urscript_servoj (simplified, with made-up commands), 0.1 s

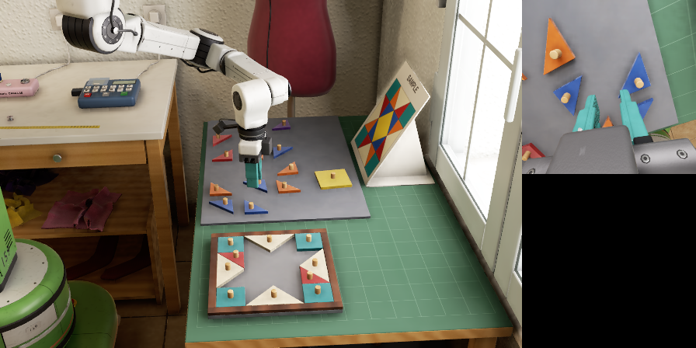R joints -54 67 101 115 -64 -90 -49, 681 -58 809, 1 0 -100, -24 -97 0, 29. Torso joints 401. Base. Camera 653 -1467 1652, 3 86 -51, 100 -5 -3
servoj([-0.9371, 1.1663, 1.7683, 2.0074, -1.1147, -1.5701, -0.8630])
rq_move(175)
set_torso([0.401])
set_base([0.000, 0.000, 0.0000])

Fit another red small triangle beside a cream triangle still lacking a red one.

servoj([-1.1023, 1.2022, 1.8190, 2.0626, -1.1289, -1.5429, -0.7747])
set_base([0.000, 0.000, 0.0001])
